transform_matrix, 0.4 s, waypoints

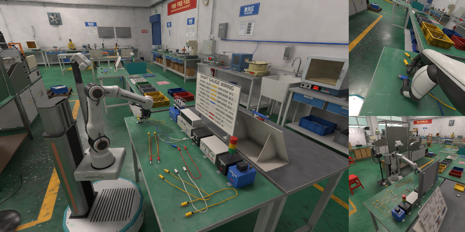R 287 393 834, -30 0 -95, -1 100 0, 10, tips 25 44 154, 25 89 156, 9 61 105, -14 57 94, -30 55 84. Base. Camera 540 -1045 1554, 4 91 -42, 100 -4 0
matrix: -0.955 -0.007 -0.297 0.287 -0.006 1.000 -0.005 0.393 0.297 -0.003 -0.955 0.834; gripper: 0.010; thumb: 0.025 0.044 0.154; index: 0.025 0.089 0.156; middle: 0.009 0.061 0.105; ring: -0.014 0.057 0.094; little: -0.030 0.055 0.084
base: 0.000 0.000 0.000

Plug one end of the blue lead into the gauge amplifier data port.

matrix: -0.955 -0.005 -0.296 0.286 -0.005 1.000 -0.002 0.394 0.296 -0.001 -0.955 0.818; middle: 0.009 0.062 0.105
